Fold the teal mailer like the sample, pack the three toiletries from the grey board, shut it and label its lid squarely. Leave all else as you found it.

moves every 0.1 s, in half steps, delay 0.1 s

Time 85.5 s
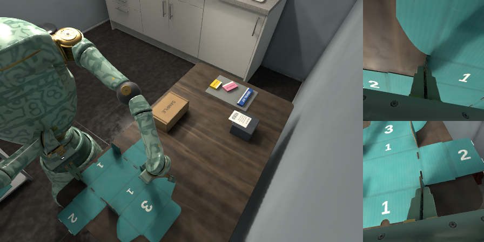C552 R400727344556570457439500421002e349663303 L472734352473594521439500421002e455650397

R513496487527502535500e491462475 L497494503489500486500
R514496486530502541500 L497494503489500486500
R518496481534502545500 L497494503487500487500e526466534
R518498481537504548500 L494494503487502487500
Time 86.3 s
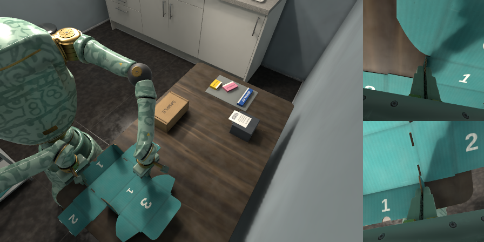C552 R406725339502600498440500420003e350648297 L471731353496600504440501420002e466637411

R520510483529504542500 L492492506484502482500
R518512484526504536500 L492494506487502482500
R517516486514504520500 L492494506487502482500e507494521
R515520487 L492494506486502480500e509506531
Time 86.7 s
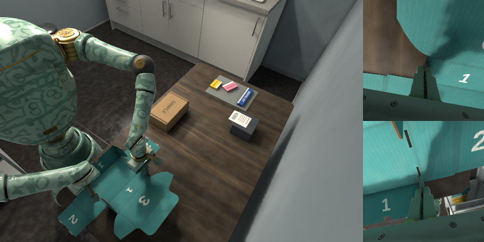C552 R410725336470592524440501420003e360651306 L469729354510599493440500420002e469632417

R517526486 L490496507484502482500
R515532487 L490496507486502483500
R514536489493502496500 L492498506487502482500
R508536491489502492500 L490498507487502482500
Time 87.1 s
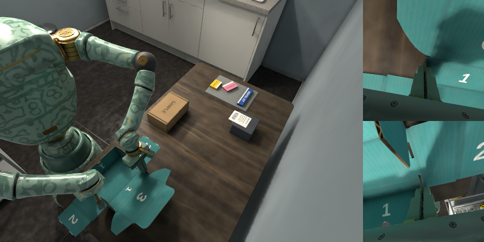C552 R413728333468591527439502421003e363653311 L468727355525595481439500420002e470633422

R504534496481502482500 L490500507486502480500
R501532496474500472500 L492500506486500480500
R500530497469500466500 L493502507486500480500
R500528497470500468500 L494502509486500480500
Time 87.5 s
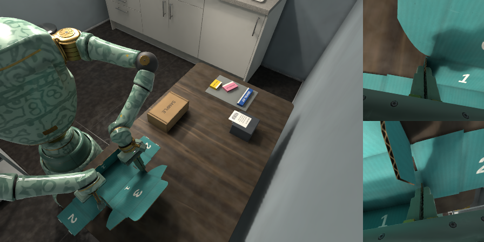C552 R415733332480596518439502421003e360654308 L466726356538588471439500421002e471636425

R496522499480500480500 L494502509483500478500
L494504509483498475500
L494504509483498475500e492554517
L496506507484498476500e489562526
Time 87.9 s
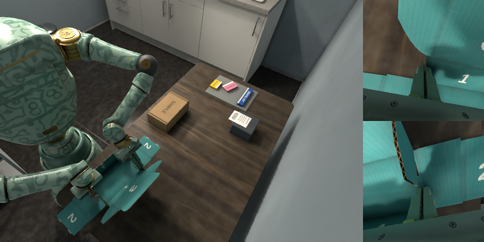C552 R416734331495600506439501421003e356653303 L464725357551576460439500421002e470642428

L497506509483500478500e485564524
L497508509483500478500
R494518503 L494514509490498485500
L493522510e487532507
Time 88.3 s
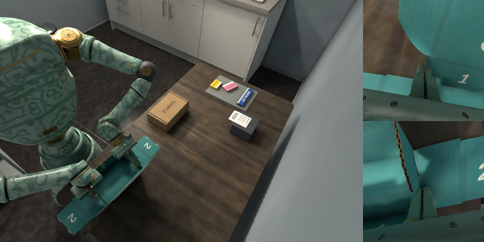C552 R416734332495600506439501421002e356653303 L461724359562560450438499422002e468654433

L490528513e487530513
L487534516503500503500e489528511
L487540516
L492542511
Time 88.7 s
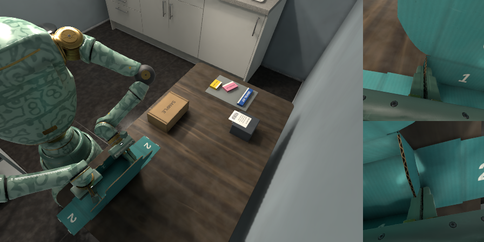C552 R416734332495600506439501421002e356653304 L459725361566555449438500421003e465660435

L499540507509498511500
L501540504512498517500
L503540503513498518500
L506536503512500517500
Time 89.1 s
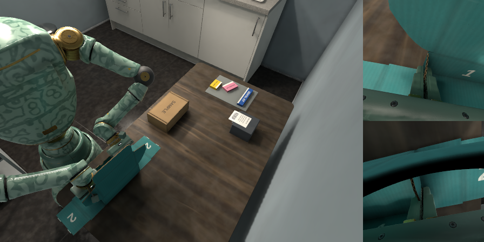C552 R416734332495600505439501421002e356653304 L457729362564558450439501421003e465661436

L507532501
hold
L507526501503498506500
hold
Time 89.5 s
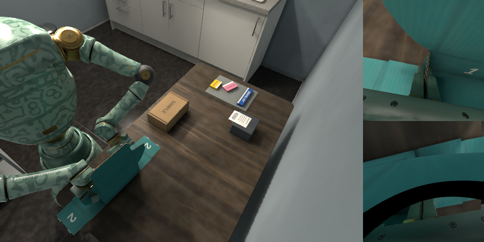C552 R416734332495600505439501421002e356653304 L456730363561564452438500421003e465660436

R494518500499500501505 L507526501504498504505
L506530500507498507500
L507534499507498510500
R494516500499500504505 L506530497504498507505
R496514501499500504515 L506528497503500506500
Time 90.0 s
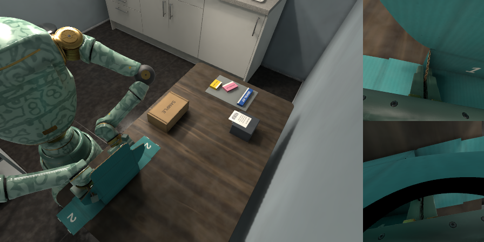C552 R416734332496600505439502421003e356653303 L456731363558568455439501421003e466659435

R497506500500498503500
R504482499501500499500 L507524496
R504452499
R504426499
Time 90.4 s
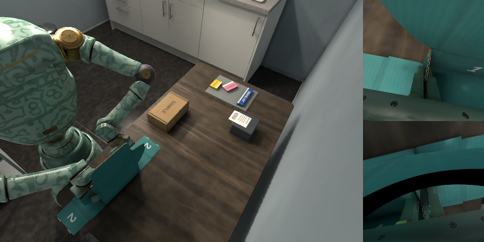C552 R415734332495600505439501421018e356653303 L456732363556570456439500421003e466658435

R503412497
R500416494500500500496
R486442469503500497500
R471470444503500494496
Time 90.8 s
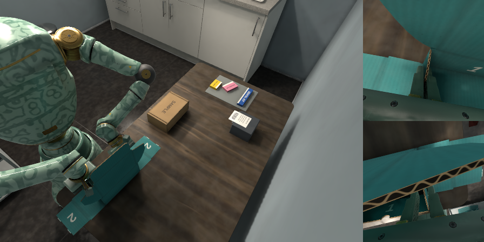C552 R415717332496600505439502421014e355642298 L456732363556570456438500421003e466658435

R460490427504500493500
R457500424503500491497
R455504423503500491500
R460504427504500493497
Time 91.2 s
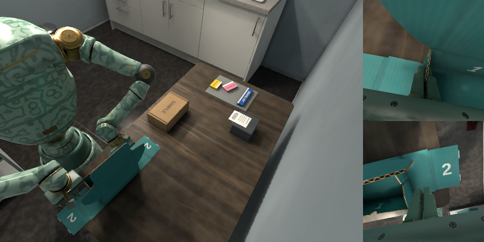C552 R407712318502600507439507421005e341640289 L456732363556570456438500421003e466658435

R475502454503500494500
hold
L507522496499498499500
hold
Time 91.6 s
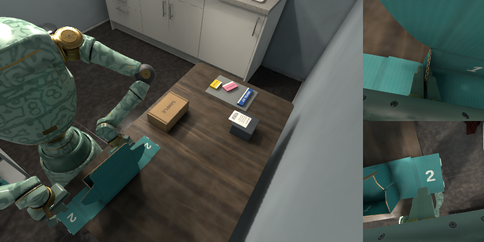C552 R402712308507599508440511421000e330641285 L456732363556570456438500421003e466658435

hold
hold
hold
R504504496
hold
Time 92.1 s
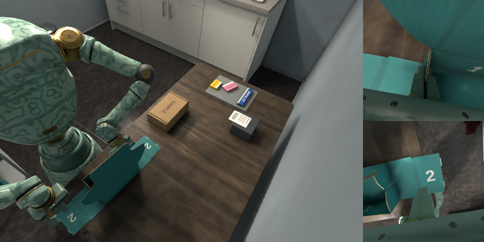C552 R402712308507599508440511421000e331641285 L456732363556570456438500421003e466658435

hold
hold
R480520472500502503500 L507522496499498499490
R458540445
R448550436499502501500 L507522496496498501500
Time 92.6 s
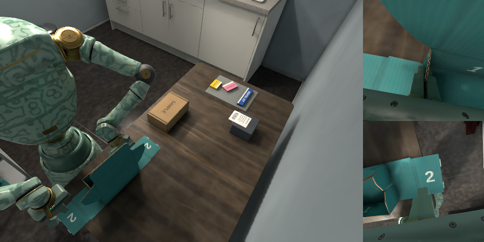C552 R400714306506599508439510421000e329642284 L456732363556570456439500421003e466658435

R453554443 L507522496490500504500e499502501
R470568462 L508522497487500507500
R488578483 L508522497487500507500
R500562497501500499500
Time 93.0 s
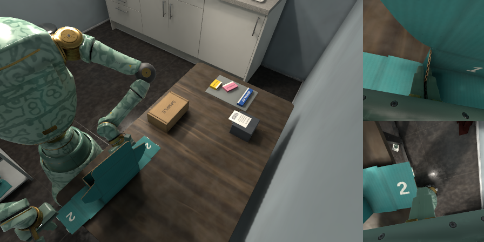C552 R391726295506600507438510422000e320648284 L456732363554570453439495421002e467657436

R509534506507500496500
R519512518514500489500
R526498531522500483500 L506522494
R526476531524500481500 L506522494500498497500
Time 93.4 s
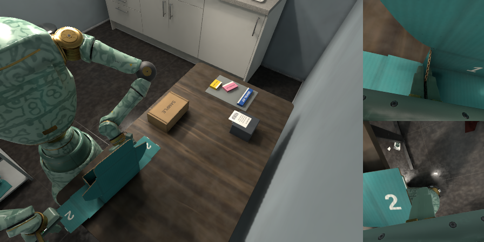C552 R392735296510599513439516423000e320653285 L456732363553570451439492421002e467657438

R524458527524500481500 L506522494506498494500
R529446531524500481500 L504522493508498491500
R531446534522500483514 L504522493507500493500
R529450531520500483500
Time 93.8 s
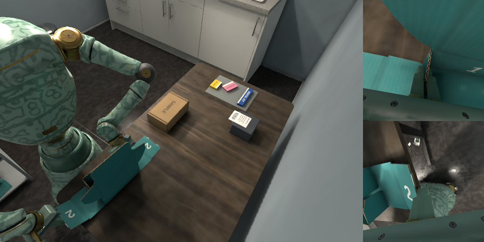C552 R396727302523593529442537427000e316654285 L456732363556570456439499421002e466658435

R526458528518500484517
R526466528517500488500
R526472528514500491519
R527478529508500494500
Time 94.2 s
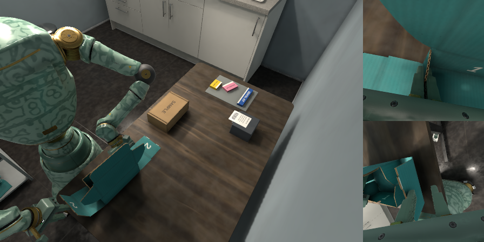C552 R402717308533585541447552433029e314653284 L456732363556570456438500421002e466658435

R529486531503500497518
R534500536
R542512549501500499521
R544520552503500497500
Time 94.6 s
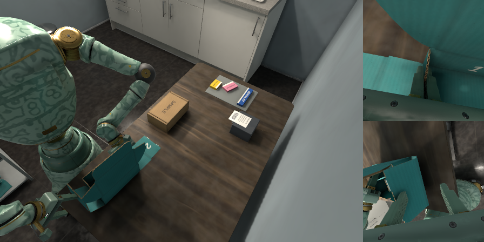C552 R406713313535583543449556435063e317653285 L456732363555571456439499421003e466657435

R534518539504500496512
R526512531508500494500
R524512529508500494500
R527514529503500497500
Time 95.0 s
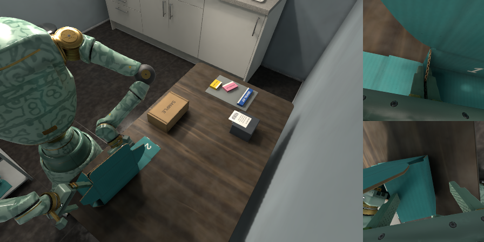C552 R413716323538580547450560438096e323658288 L456732362556571457439500421002e466658434

R529514531499500501500
R527514529
R524514527497500500488
R519514518482504504500
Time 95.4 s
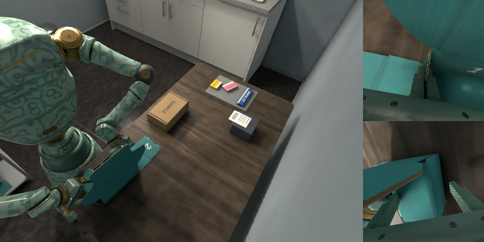C552 R419719329538579548451561439096e329660291 L456732362556571457439500421002e466658434

R516516510463508512471
R516518501446512515500
R514518497434512513490
R513524490428510511500
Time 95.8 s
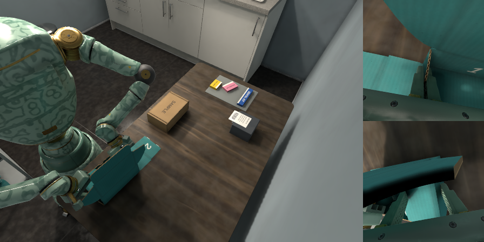C552 R422722332535590526444542429063e338656292 L456732362556571457439500421002e466658434

R515528490431508505491e581482546
R513534484448506496500
R510538484465502488490
R505538483479498485489
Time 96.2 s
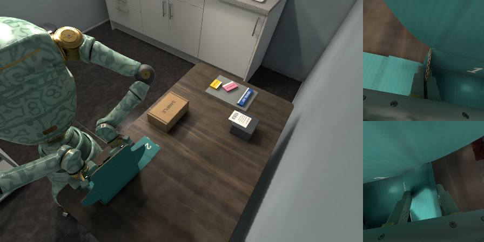C552 R423727330531593479438503422047e353652300 L456732362556570457439500421002e466658434

R504534484487498487489
R500524486494500492500
R498514490497500497479
R496502490
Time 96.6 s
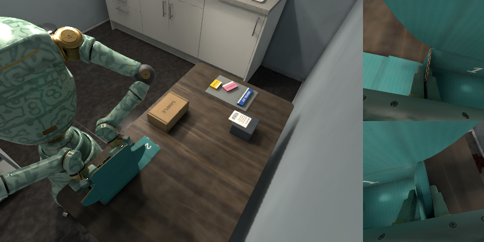C552 R423733328539587469438500422027e352657301 L456732362556570457439500421002e466658434

R499500496
R500498500
R501498499
R501498499501500501497
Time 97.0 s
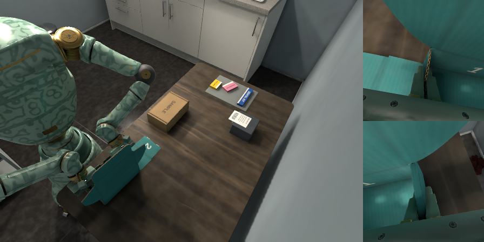C552 R423733326540586469438500422009e350657300 L456732362556570457439500421002e466658434

R501498499501500501497
R501500499501500501497
R501500499501500501497
R501502499501500501497
R501510499501498501497
R501516499501498501497
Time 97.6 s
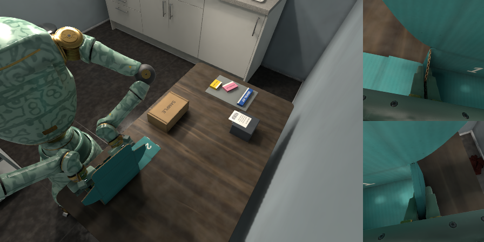C552 R423733326540586469437500422009e350657300 L456732362556570456439500421002e466658434

R501520499
R501522499500500503510
R501526499500500503503
L504520499499500499516
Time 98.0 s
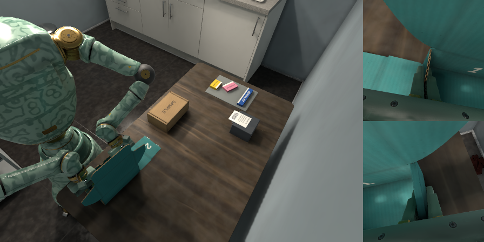C552 R422734326540587469438501422019e350657301 L456732362556570457439500421002e466658434

R501512496 L503510500
R501504496494502500494 L499496501500500503515
R501500496 L500460503504500507500e513470507
R503500497e507496504 L501424504510502513495e523442514
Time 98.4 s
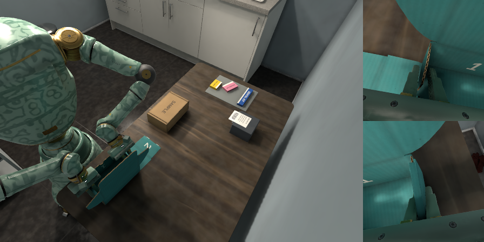C552 R422735326539587471438501421009e350657300 L456732363555572457439500421018e466658435

R500500497496502499500 L504418516516502521500e523426528
R500502497497502500497 L510428530520502528495
R499502499497500500497 L518450548523502537500
R500502500497500500497 L523474565525502541500
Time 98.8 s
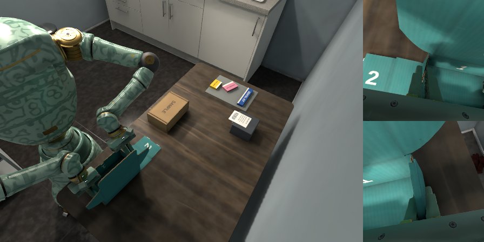C552 R423734326539587470438501422009e350656300 L456717366542583465438498422007e471643441

R500502500497500500497 L532490570525504544500
R500502500497500500497 L535500570526504545493
R499502499497502500497 L535506570527502544500
R499502499497502500497 L533506566526502539500
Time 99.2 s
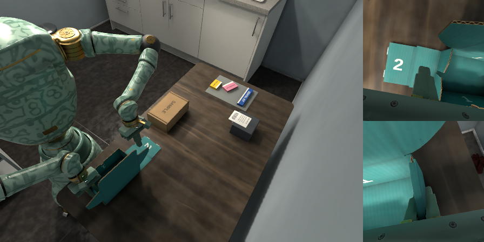C552 R423734326540587470438501421009e350656300 L462713380513597480437493423000e471634457

R500502500497500500497 L522502541514502525500
R500502500497500500497
R500502500497500500497
R499502499497500500497 L500500500503500500500
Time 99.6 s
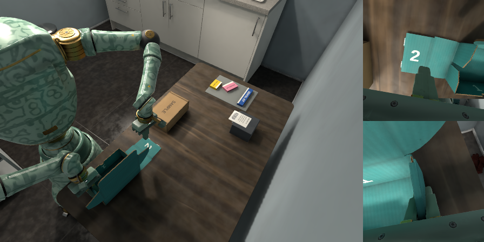C552 R423734326539587470438501422009e350657300 L466714389494599491438489422000e470632461

R499502499497500500497
R499502499497500500497
hold
R500508500
R500514500
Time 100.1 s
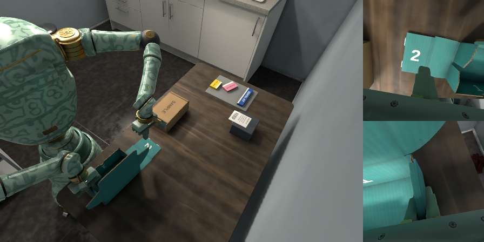C552 R423734326539587470438501422009e350657300 L466714389493599492438490422000e470632461

R499518499
R499522499496500499507
R499524499
hold
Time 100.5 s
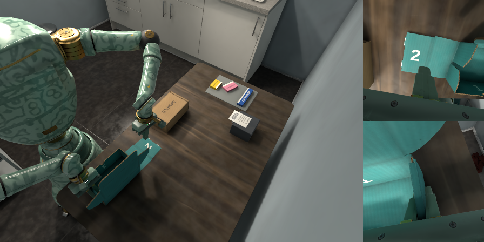C552 R423735326539588471438501422009e350657300 L466714389494599492438490422000e470632461

R499526499
hold
hold
R499522499496500499492 L462498479490500476514
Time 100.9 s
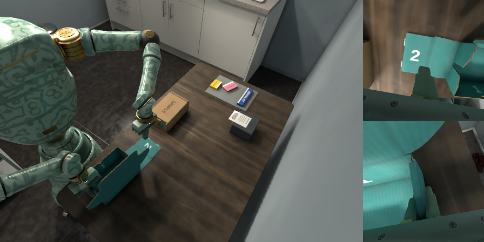C552 R423735326539587471438501422009e350657301 L466714389494599492438490422000e470632461

R499518499 L423496456478498454528
R499516499 L407500437471498447500
R499514499 L419506432470498448500
R499512499 L446518444468498455500e499556407
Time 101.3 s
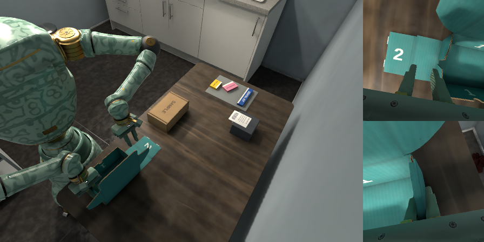C552 R423735326539587471438501421009e351657301 L451714380525594478437499423028e471635454

L474530464471498464500e491558435
L503550475483498478500
L521564476493500490503
L528562477497500497500
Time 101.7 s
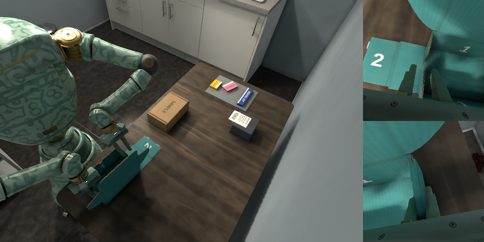C552 R423735326539588471438501421009e350657300 L447722372545581464437500422028e470647438

L524546481500500500493
L515524490
L504508496
L501502499
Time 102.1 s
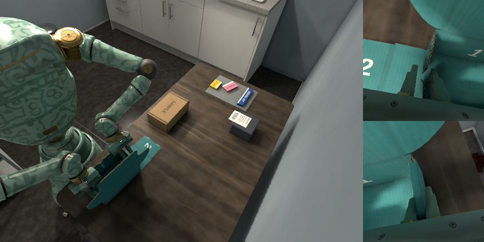C552 R423735326539588471438501421009e350657300 L451731368546581463437501422024e469652436

L501500499500500500476
hold
hold
hold
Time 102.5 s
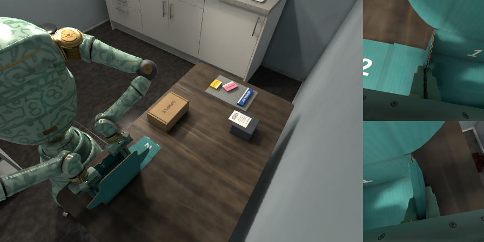C552 R423735326538588471438501422009e351657301 L451731368546581464437501422003e468652435

R497512497494500497510 L503502503
L501510504
L501520504e500502500
R499514499 L501530504
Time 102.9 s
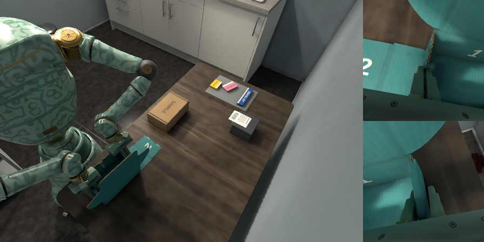C552 R423735326538587470438501422019e351657301 L451731368547581464438501422003e468652435

L503538506
R499514499497500497491 L501540507
L500530508
L500526508
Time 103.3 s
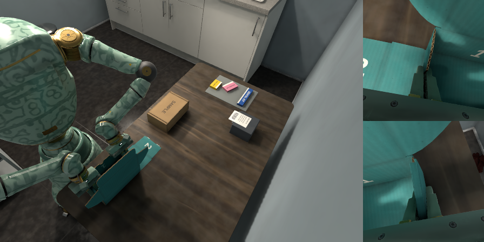C552 R423735326539588471438501421012e351657301 L451734367547581464438501422003e468653434

hold
hold
hold
hold
hold
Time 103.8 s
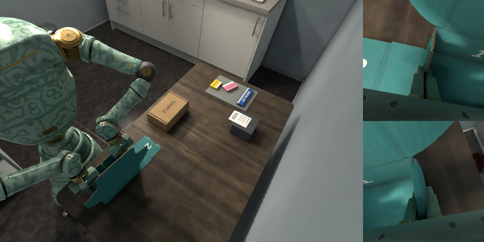C552 R423735326539588471438501421011e351657301 L451734367547581464438501422003e468654433

R499506496
R499500496496502499497
R499498496
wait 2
R500500497496500499497
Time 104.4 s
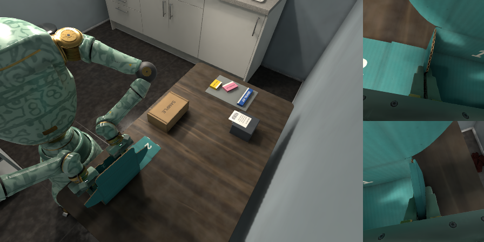C552 R423734326538587470438501422009e351657300 L451734367547581464438501422003e468653434

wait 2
R501508496
R501514496
R501518496
R501524496
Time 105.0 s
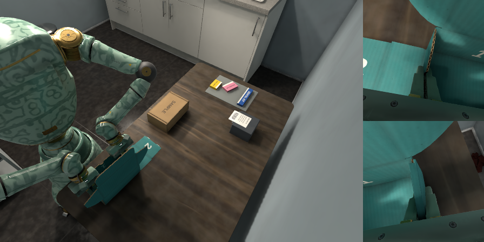C552 R423734326538587470438501422009e351657301 L451734367547581464438501422003e468653433

R501528496
R500530497496498499506
R500530497
hold
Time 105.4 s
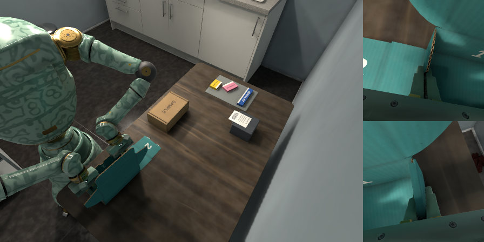C552 R423735326538587470437501422010e351658301 L451734367547581464438501422003e468653433

hold
R501518496497500497490e501506504 L499510504499500501517
R501508496 L497496503500500500519
R501504496 L493468507500502500500
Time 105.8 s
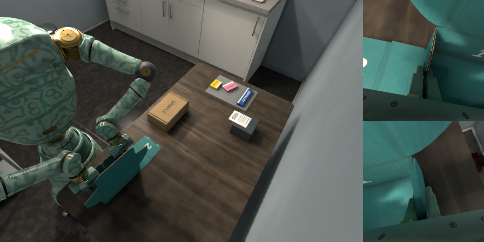C552 R423735326538588470438501422009e351657301 L451735367546581464438501422018e468654433

R501500496 L485440516501502504500e512466520
R500498497 L479420521507500513500e517446522
L485414527514500520490e517432528
L515430542522502529500
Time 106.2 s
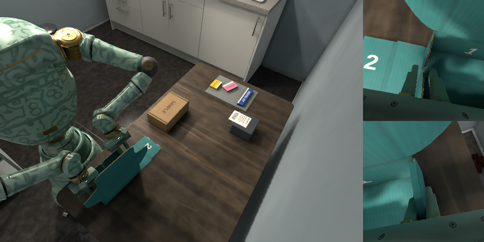C552 R423735326539587470438501422009e351657300 L448724370542584466437500422022e470647437

L547454557526502539486
L566480564526500545500
L569496561525500546500
R500502500 L561504554520502542500
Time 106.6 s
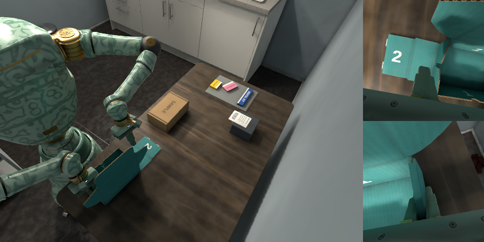C552 R423735326539587470438501422009e350657300 L456713381518596481437497423000e471633454

L550506543515502534500
L529504525507502518500
hold
hold
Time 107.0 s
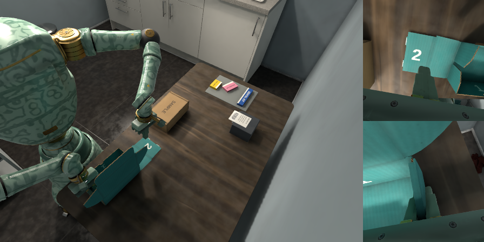C552 R423735326539587470438501422009e350657300 L466714390494599492438490423000e470631462

L500500500500500500500
hold
hold
L520520525501500499500
